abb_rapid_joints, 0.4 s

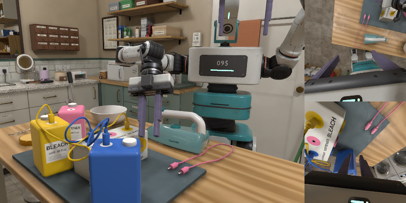R joints 100 34 -94 82 81 -66 49, 661 -148 1010, 50 16 -85, -7 99 14, 32. L joints 144 15 -96 68 138 -115 62, 366 72 1298, 0 0 -100, 0 -100 0, 128. Torso joints 345. Base. Camera 1211 70 1224, -91 -35 -21, -36 93 1
T_ROB_R: MoveAbsJ [99.5,33.8,-93.7,81.6,80.6,-65.6,49.2], vmax, fine, tool0;
T_ROB_R: g_MoveTo 31.7;
T_ROB_L: MoveAbsJ [144.1,14.7,-95.6,68.3,138.1,-115.2,62.4], vmax, fine, tool0;
T_ROB_L: g_MoveTo 128.0;
Set_torso [344.9];
Set_base [0.0,0.0,0.0];

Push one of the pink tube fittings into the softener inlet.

T_ROB_R: MoveAbsJ [100.8,22.8,-95.9,82.1,81.4,-80.8,75.1], vmax, fine, tool0;
T_ROB_L: MoveAbsJ [144.0,14.7,-95.6,68.4,138.1,-115.1,62.4], vmax, fine, tool0;
Set_base [-0.2,0.0,0.0];
